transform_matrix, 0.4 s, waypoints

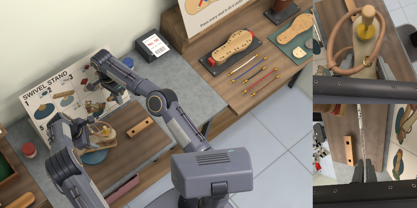R 612 -174 928, -41 -4 -91, 91 7 -41, 4. L 528 10 927, -21 -46 -87, -90 43 0, 51. Base. Camera -161 325 2590, 35 -32 -88, -62 -78 4
right matrix: -0.083 0.909 -0.409 0.612 0.997 0.073 -0.040 -0.174 -0.006 -0.411 -0.912 0.928; gripper: 0.004
left matrix: -0.370 -0.905 -0.210 0.528 -0.782 0.426 -0.455 0.010 0.502 -0.004 -0.865 0.927; gripper: 0.051
base: 0.000 0.000 0.000

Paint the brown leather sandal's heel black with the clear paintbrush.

right matrix: -0.090 0.945 -0.315 0.599 0.996 0.083 -0.037 -0.171 -0.009 -0.318 -0.948 0.919; gripper: 0.000
left matrix: -0.367 -0.905 -0.215 0.528 -0.782 0.426 -0.455 0.011 0.503 0.001 -0.864 0.926; gripper: 0.032
